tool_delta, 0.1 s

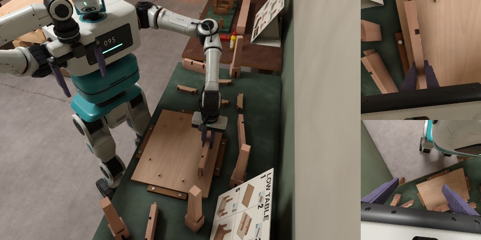R -331 566 705, 0 100 0, 72 0 69, 128. L 90 910 701, 0 100 0, -96 0 27, 20. Base. Camera 1765, -2 73 68, 100 3 0

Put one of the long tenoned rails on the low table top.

R500500500 L500500506500500501480 B500500500
